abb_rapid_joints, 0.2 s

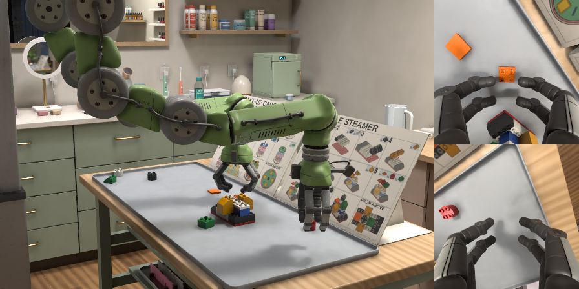R joints 16 3 54 40 139 120 -120, 539 -330 898, 0 0 -100, -46 -89 0, 42, tips 18 -29 147, 18 30 146, -18 29 146, -18 -29 147. L joints -14 25 13 56 142 116 -68, 577 74 853, 0 0 -100, 73 -68 0, 33, tips 18 24 131, 18 -24 131, -18 -24 131, -18 24 130. Torso joints 795. Base. Camera -249 -1289 1348, 48 85 -21, 87 -49 0
T_ROB_R: MoveAbsJ [16.2,2.9,53.7,40.4,139.4,119.8,-119.6], vmax, fine, tool0;
T_ROB_R: g_MoveTo 42.4;
T_ROB_R: Set_thumb [18.2,-28.9,146.9];
T_ROB_R: Set_index [18.4,29.6,146.1];
T_ROB_R: Set_middle [-18.4,29.0,146.3];
T_ROB_R: Set_ring [-18.4,-28.8,146.6];
T_ROB_L: MoveAbsJ [-13.8,24.9,13.2,56.4,141.6,115.9,-68.1], vmax, fine, tool0;
T_ROB_L: g_MoveTo 32.5;
T_ROB_L: Set_thumb [18.5,24.2,130.8];
T_ROB_L: Set_index [18.4,-24.3,130.5];
T_ROB_L: Set_middle [-18.4,-24.3,130.6];
T_ROB_L: Set_ring [-18.4,23.7,130.2];
Set_torso [794.7];
Set_base [0.0,0.0,0.0];

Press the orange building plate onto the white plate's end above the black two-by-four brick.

T_ROB_R: MoveAbsJ [16.2,2.7,53.8,40.5,139.4,119.8,-119.5], vmax, fine, tool0;
T_ROB_R: g_MoveTo 42.5;
T_ROB_R: Set_index [18.4,29.9,146.0];
T_ROB_R: Set_middle [-18.4,28.4,146.0];
T_ROB_R: Set_ring [-18.4,-28.7,146.7];
T_ROB_L: g_MoveTo 32.4;
T_ROB_L: Set_thumb [18.4,24.2,130.8];
T_ROB_L: Set_index [18.4,-24.1,130.4];
T_ROB_L: Set_middle [-18.4,-24.4,130.5];
T_ROB_L: Set_ring [-18.4,23.6,130.3];
